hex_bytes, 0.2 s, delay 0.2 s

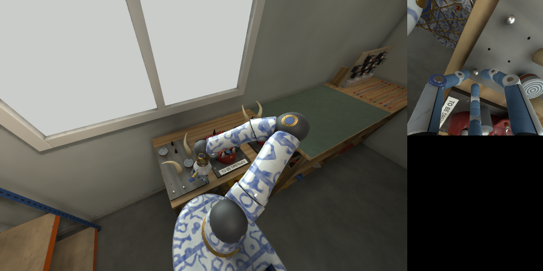R -5 706 359, 0 100 1, -44 -1 90, 26, tips 0 -21 147, 18 10 147, -18 10 147. Base. Camera 1611, 0 72 69, 100 0 0

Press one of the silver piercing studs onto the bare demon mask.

7FC801800800800800D13800800800800800800800800800800800800
